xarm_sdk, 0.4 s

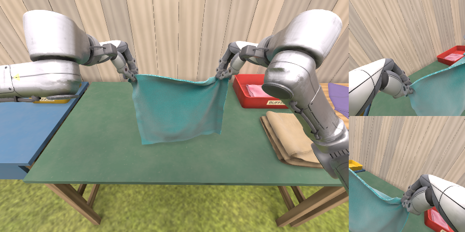R 589 -145 393, 26 27 -93, 95 9 29, 0, tips 19 50 132, 26 57 135, 7 61 136, -11 53 132. L 593 131 393, 25 -28 -93, -95 10 -29, 0, tips 17 -43 135, 23 -57 136, 9 -55 137, -12 -51 131. Base. Head 0 43. Camera 139 2 647, 73 0 -68, 0 -100 0
right.set_servo_cartesian([589.0, -145.0, 392.9, 162.5, -13.7, 99.6])
right.set_gripper_position(0)
right.move_thumb(18.7, 50.1, 131.8)
right.move_index(25.8, 57.0, 135.0)
right.move_middle(6.6, 61.1, 136.4)
right.move_ring(-10.8, 52.8, 131.6)
left.set_servo_cartesian([593.1, 130.9, 392.8, -162.8, -13.9, -100.5])
left.set_gripper_position(0)
left.move_thumb(17.1, -42.6, 135.4)
left.move_index(23.4, -57.2, 136.0)
left.move_middle(9.0, -54.6, 136.6)
left.move_ring(-11.6, -51.0, 131.0)
base.move(0.0, 0.0, 0.0)
head.move(0.1, 43.0)

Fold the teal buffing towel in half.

right.set_servo_cartesian([588.6, -147.0, 392.9, 162.5, -13.8, 99.6])
right.move_thumb(20.6, 72.7, 120.4)
right.move_index(21.4, 41.0, 127.3)
right.move_middle(5.3, 48.3, 130.2)
right.move_ring(-10.9, 53.2, 131.6)
left.set_servo_cartesian([592.5, 129.0, 393.4, -162.8, -13.9, -100.5])
left.move_thumb(21.4, -79.5, 117.8)
left.move_index(21.0, -37.0, 127.0)
left.move_middle(5.9, -42.4, 130.3)
head.move(0.2, 42.9)
